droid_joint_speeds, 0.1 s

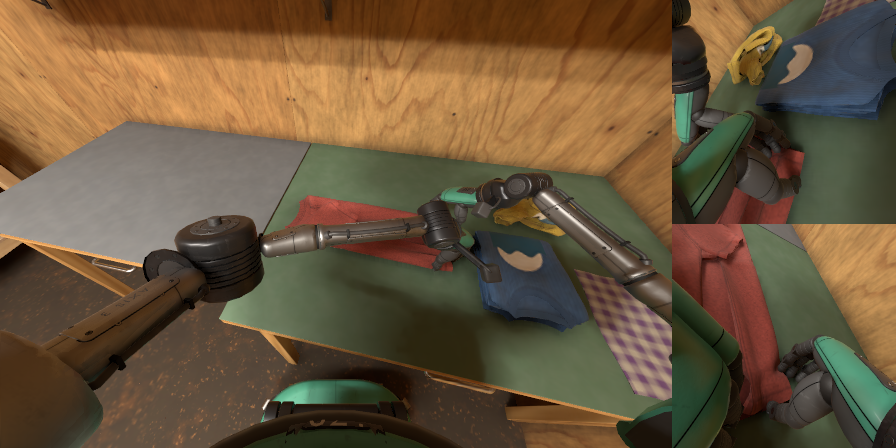R joints 33 54 -28 92 69 -58 -19, 545 -298 816, 0 0 -100, 83 56 0, 41, tips 15 18 125, 21 74 126, 4 74 125, -13 73 122, -28 76 109. L joints 69 -8 -87 74 44 -54 29, 416 -266 816, 1 -1 -100, -52 85 -2, 40, tips 15 -19 124, 21 -73 126, 4 -75 125, -13 -74 122, -27 -76 109. Torso joints 245. Base. Head 0 43. Camera 133 1 1293, 64 0 -77, 0 -100 0

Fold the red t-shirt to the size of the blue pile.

[0.01, 0.00, 0.00, 0.00, -0.01, -0.01, 0.01, 0.67, -0.009, 0.007, 0.005, 0.000, -0.032, 0.001, 0.000, -0.026, 0.000, 0.000, -0.026, 0.000, -0.001, -0.020, 0.000, 0.00, 0.01, 0.00, 0.01, 0.00, 0.00, 0.00, 0.68, -0.001, -0.020, 0.000, 0.000, 0.035, 0.000, 0.000, 0.000, 0.000, 0.000, 0.026, 0.000, -0.010, 0.027, 0.000, 0.000, 0.000, 0.000, 0.00, 0.00, 0.00]
